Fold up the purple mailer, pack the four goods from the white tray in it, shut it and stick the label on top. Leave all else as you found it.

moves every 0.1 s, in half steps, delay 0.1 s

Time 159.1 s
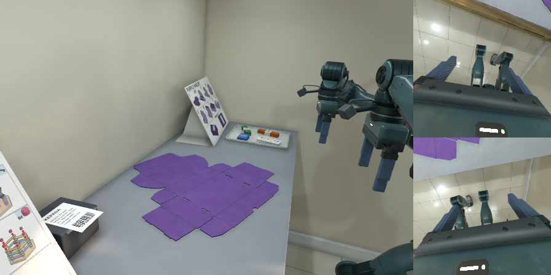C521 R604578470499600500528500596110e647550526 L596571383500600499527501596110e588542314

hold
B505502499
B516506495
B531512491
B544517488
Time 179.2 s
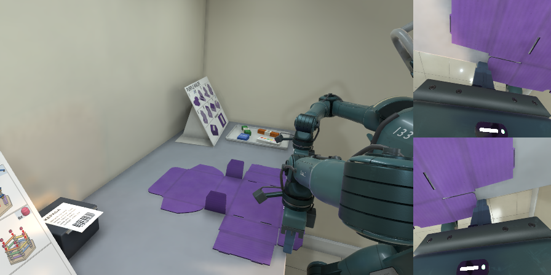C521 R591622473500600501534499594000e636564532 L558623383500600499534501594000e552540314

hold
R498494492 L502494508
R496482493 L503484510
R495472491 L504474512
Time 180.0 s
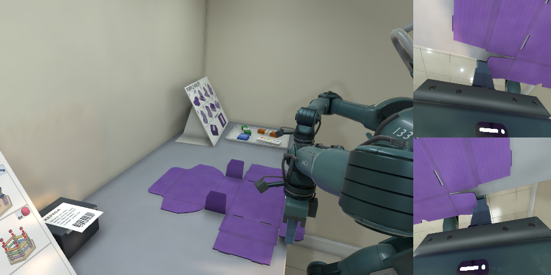C521 R590615471500600501534499594000e633562532 L558616385500600499534501594000e553537314

R505522518 L493522483
R506536520 L492538481
R505538509 L497538490
R498524496 L502524504
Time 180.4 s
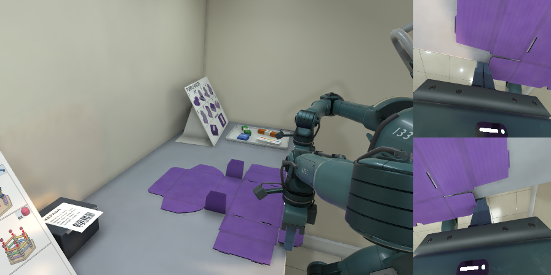C521 R591620474500600501534499594000e637563533 L557621382500600500534500594000e554540312

R494506489 L504506512
R494482485 L504482516
R494462485e482478496 L504464516e501476515
R491452475 L509452525
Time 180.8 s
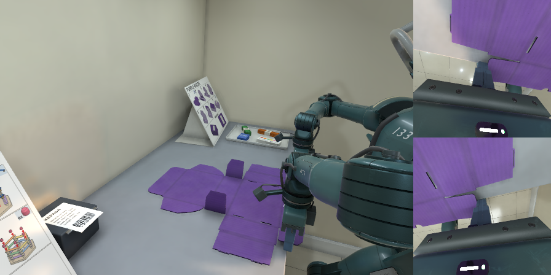C521 R590620472500600501534499594000e635564532 L558620384500600499534500594000e552541314

R487454466 L513454534
R484462456 L516460544
R479470448 L518468552
R476484441494500501500 L521484561504500500500
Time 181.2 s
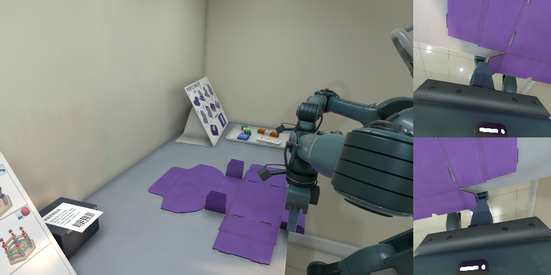C521 R588610465500600501534499594000e628560530 L560611391500600500534500594000e552535318

R476496438490500503500 L522498563508500498500
R478510441488500504500 L522512559512500496500e485500544
R482526448487500505500 L517524550513500495500e486510534
R487538462487500505500 L513536538515500494500e487522518
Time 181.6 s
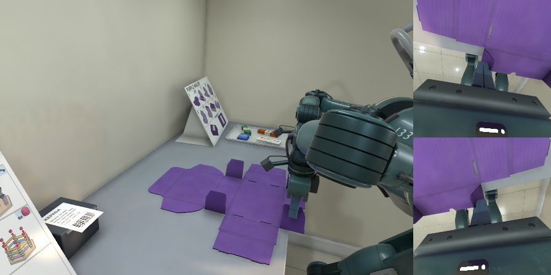C521 R583611452498600493534507594000e615561523 L565612404502600507534493594000e548534331

R490542472486500507500 L510542528515500494500e488532511
R492542481488500507500 L508544519513500495500e490530503
R497538490490500503500 L504538512510500497500
R498524496 L502524504505500497500
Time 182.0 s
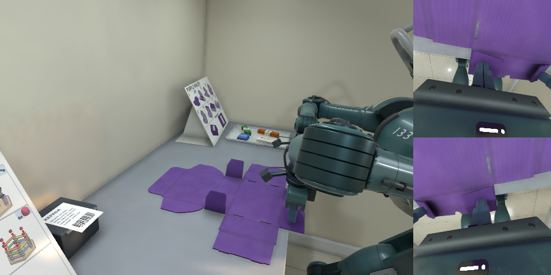C521 R581620447495599485533516593000e616567524 L567620409506599516533483593000e546539333

R500506500 L500504500
R502484504502500499500 L498484496496500500500
R502462508507500496500 L498464492492500502500
R504446512512500496500 L496448488489500506500
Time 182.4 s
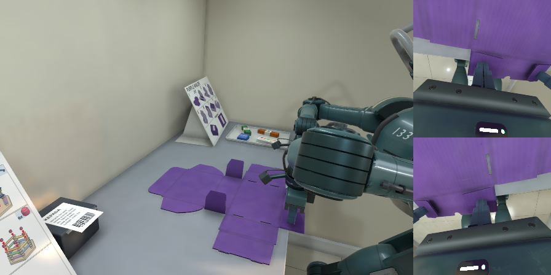C521 R581618448495599485534516593000e616567524 L566619409506599515533484593000e546539332

R505444513513500495500e486456496 L494444485487500505500
R505444513512500496500 L494444485488500504500
R504448512510500497500 L494448489490500503500
R501468506 L499468494
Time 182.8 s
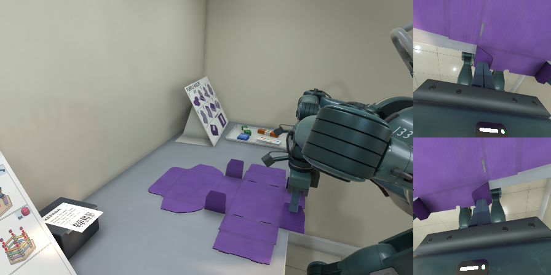C521 R582607450498600494534507594000e614559523 L566607406502600507534493594000e548532332

L500488500
R500500500 L500500500
hold
hold
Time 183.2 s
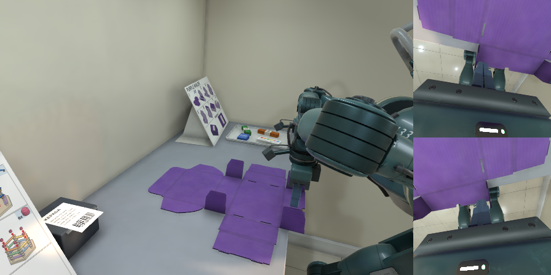C521 R583604451498600495534505594000e613556522 L565604405502600505534494594000e549530332

hold
hold
hold
R499502494499520503540 L489498510501516502540
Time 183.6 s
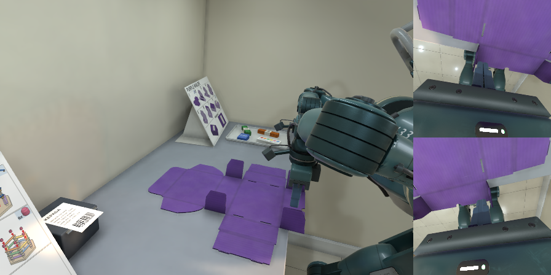C521 R583604451498600495534505594000e613556522 L565604405502600505534494594000e549530332

R500504487498540505540 L477498521503534501540
R501506481497558508540 L465496532503550501540e492510520
R501506477497570511540 L460496539505560502540e492512523
R500504475495576512540 L458498540506566503540e489518522
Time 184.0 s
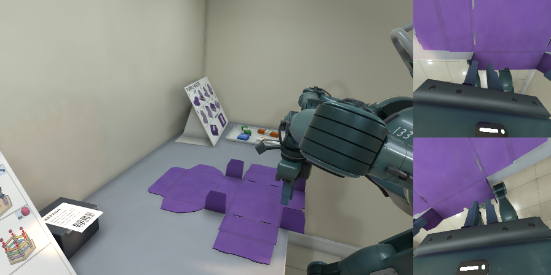C521 R583605448492600495561508579020e612556521 L560604410502600506558493581026e548532334

R500504475495576512500 L459504538507568505540e488524520
R500506475495576512500 L460512535510568506536e489528513
R501506477495578512500 L465522532512568505500e488532504
R501506477495578512500 L467528527514566506500e489536501
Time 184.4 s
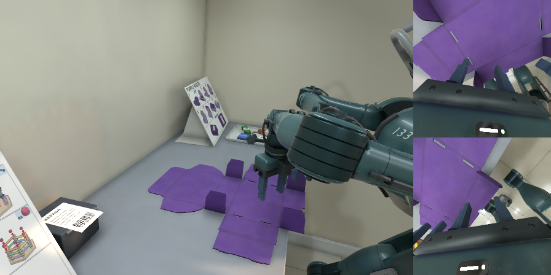C521 R583606443482598499592518535055e607555518 L551605418503599511589493544062e545536338

R501506477495576512500 L468532526514566506500e490536498
R503506480494570510500 L468532526516566505500e491538500
R502510483496562509500 L470532525514566506500e492538502
R499524489497544506500 L473534521514558506500e493536504
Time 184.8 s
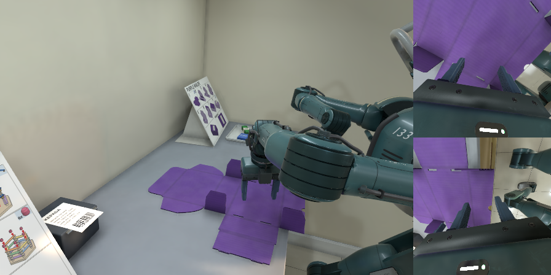C521 R583607438475597506595525483056e600555510 L545612423506598520600494497076e543544339

R497540495497524504500 L479536516512546505500
R494550501499510503500 L488534511506530503500
R492554502 L495534507504516503500
R490550503500500500500 L496532502503506501500
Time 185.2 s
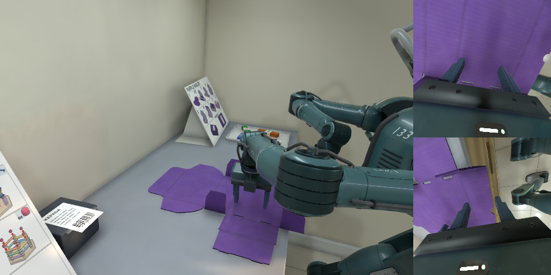C521 R582616437474596510590528467056e596559507 L541619426509597524595499468076e542551340

R491542505 L497528499
R493524504 L499522498500502500500
hold
hold
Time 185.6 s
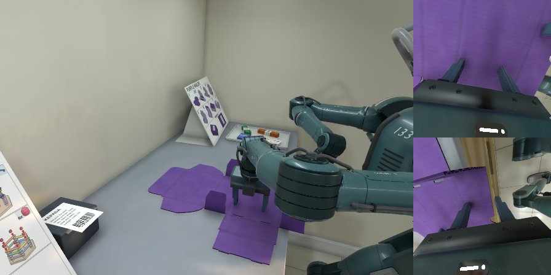C521 R581623438474596510590528467056e597564507 L540621426508596525594501466075e542553340

hold
R498500501
hold
R496500502
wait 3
R490502503
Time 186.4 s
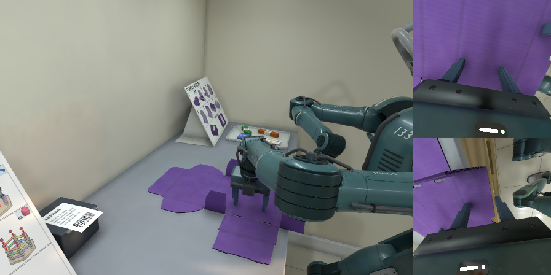C521 R581623438474596510590528467056e597564507 L540621426508596525594501466075e542553340

R485500506
R487492505
R490482503
R488472504
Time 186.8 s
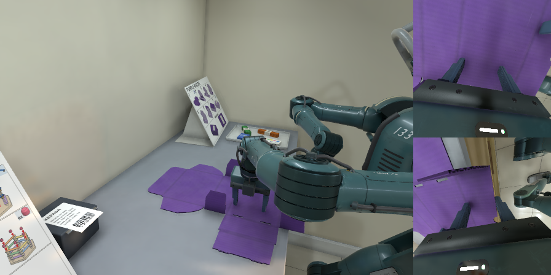C521 R579621439474596510591527467056e597563508 L540621427508596525594501466075e542553340

R487466505e501472502
R482462505
R476460506
R469462510
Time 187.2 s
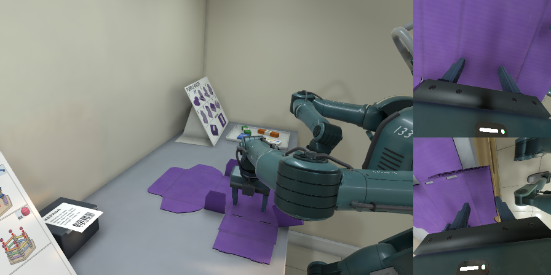C521 R577615439475596510591527468056e598559509 L540621427508596525594501467075e542553340

R463466511499500498500
R459476512496502488500
R456484514491502478500
R456494514488502473500
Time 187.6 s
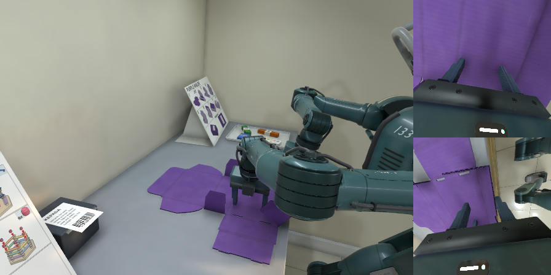C521 R570608442484598507593518467056e599555510 L540621427508596525594501467075e542553340

R462502513488500473500
R472518510492500480500
R481534508495500487500
R490550503
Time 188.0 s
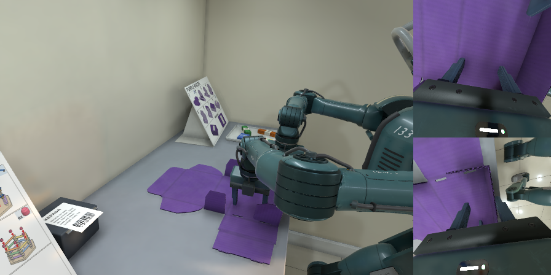C521 R565610444499600501594502466056e599558510 L540621427508596525594501467075e542553340

R496556500
R498550501
R496540502
R496530502
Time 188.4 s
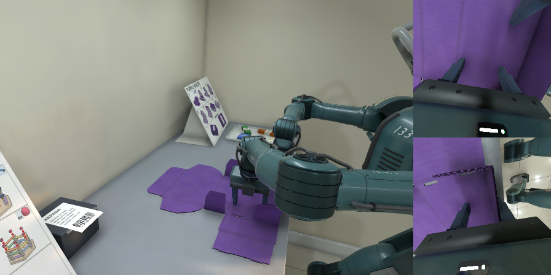C521 R565620444500600500594500466056e599563510 L540621427508596525594501467075e542553340

R497526499
R498522501
hold
hold
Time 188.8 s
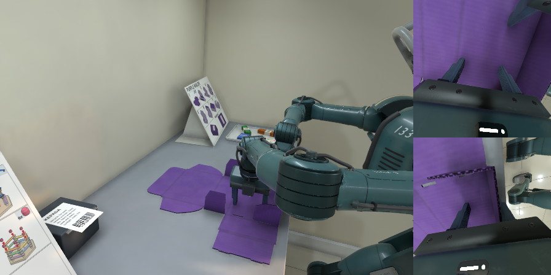C521 R564622444498600501594502466056e599564510 L540621427508596525594501467075e542553340

R498526501 L496500497496502500500
R498530501 L485480497493502499500
R500532500 L460468501488500502500
L437472504480500506500
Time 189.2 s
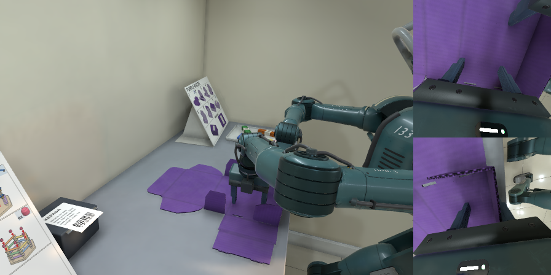C521 R564622444497600501594504466055e599564510 L537618426507598520594500466076e542551342

L418486507475500509500
L411496506473500509500e502488569
L426500505480500508500e504490559
L450502504485500506500e504494543
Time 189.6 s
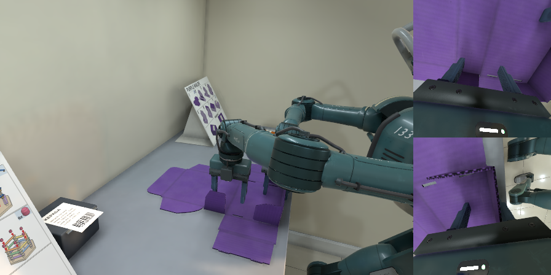C521 R564622444496600502594504466055e599565510 L521616427502600504594500466076e542549355

L472502503
L488502502496500502500
L496504500
hold
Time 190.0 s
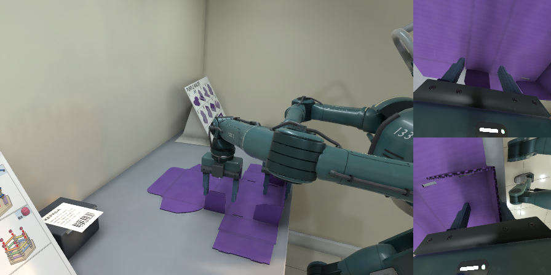C521 R564622444496600502594504466055e599565510 L517615427500600500594500466076e542549358

hold
hold
L496504502
L495506503
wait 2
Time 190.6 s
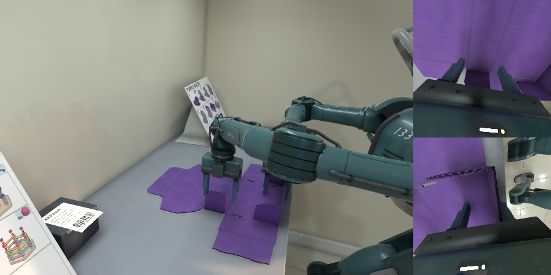C521 R564622444496600502594504466055e599565510 L517616427500600500594500466076e542549358

L496504500
hold
L493504495
L483504477
L477504460500498500500
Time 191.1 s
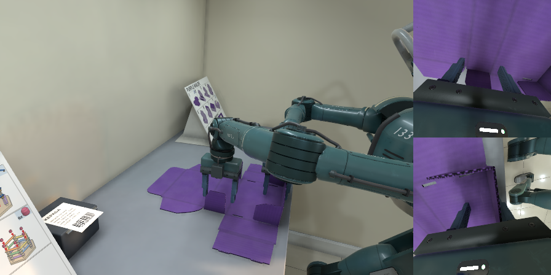C521 R564622444496600502594504466055e599565510 L516616427500600500594500466076e542549358

L479504457
L489502467
L503502480
L515500490
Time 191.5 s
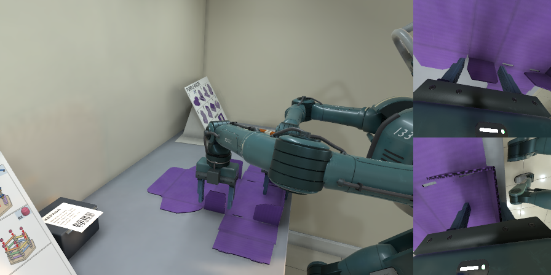C521 R564622444496600502594504466055e599565510 L514616419500600500594500467076e542549351

L519492492
L520484494
L526482493497500495500e504478491
L531482490497500490500e503484489
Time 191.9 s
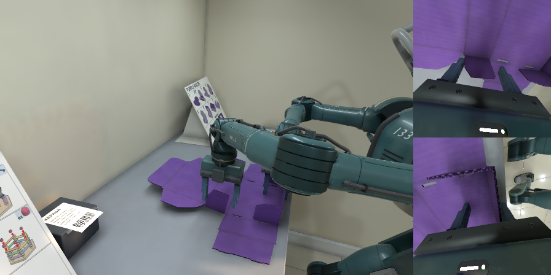C521 R564622444496600502594504466055e599565510 L517613417498600501594502467077e542547347

L536482488496502488500e502490487
R498530501 L542484485495502487500e502492487
L546490485493502488500e503488489
L548498484493500488500
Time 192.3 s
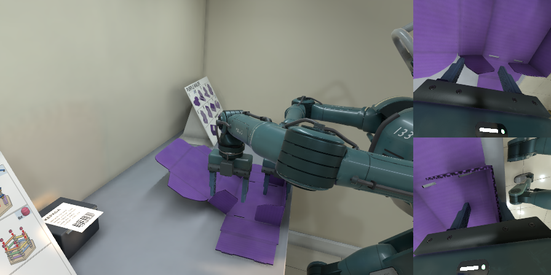C521 R564622444496600501594504466055e599565510 L523607415502600500594498467077e543543344

L548506484
L545514483
L543522482
L539528484498500492500
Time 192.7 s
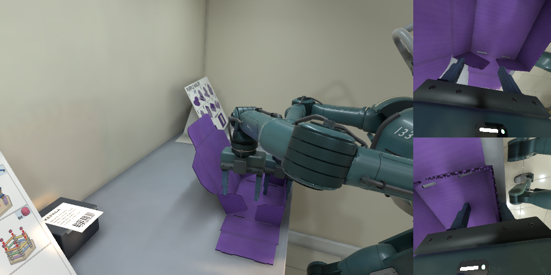C521 R564622444496600501594504466055e599565510 L533604412503600499594497467076e544541340

L533534485
L525538487498500496500
L513542491498500501500
L503542494499500503500
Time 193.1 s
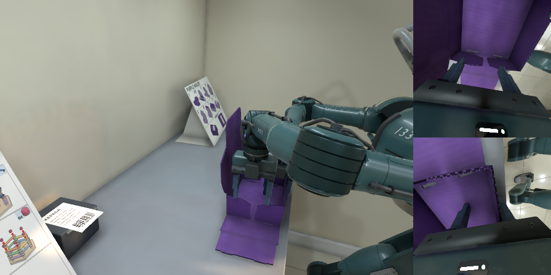C521 R564622444496600501594504466055e599565510 L538606410500600501594500467075e544541337

L502540495
hold
hold
R501500502 L503540496496500493490
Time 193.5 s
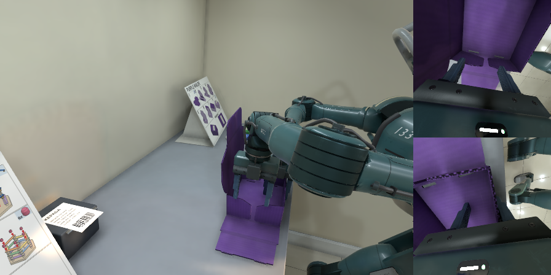C521 R564622444496600501594504466055e599565510 L537606411498600502594503467074e544541336

R503464501498498492500 L502542495
R506418503e502452504 L500540496e496516505
R508392507498494496500 Le497508506
R506408520498484496500
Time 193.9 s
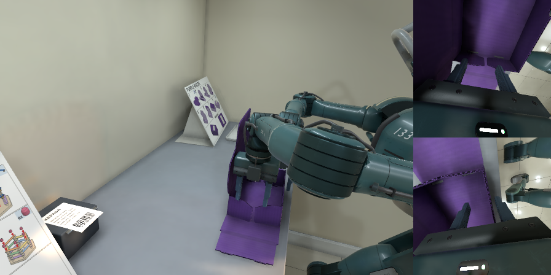C521 R566610444499600501595501467056e600560511 L538607411498600502594503467063e544541336

R505438536501470497500
R504470554501450497500
R503490566499436498500
R502498573499428498500
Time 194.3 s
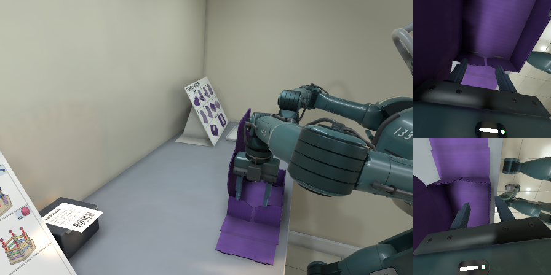C521 R568598455500600500600500501056e607554517 L538607411498600502594503467063e545540336

R502500576500426500500
R502504580500426500500
R501508583501426497500
R501514588501426497500
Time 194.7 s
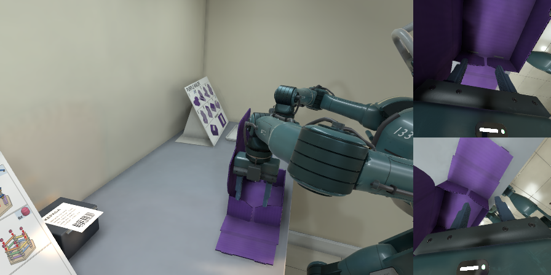C521 R569598469499600500589501546056e616556524 L538607411498600502594503467063e545540336

R500522590500426500500
R501526592500426500500
R499526589500430500500
R499520571501446497500e537504514
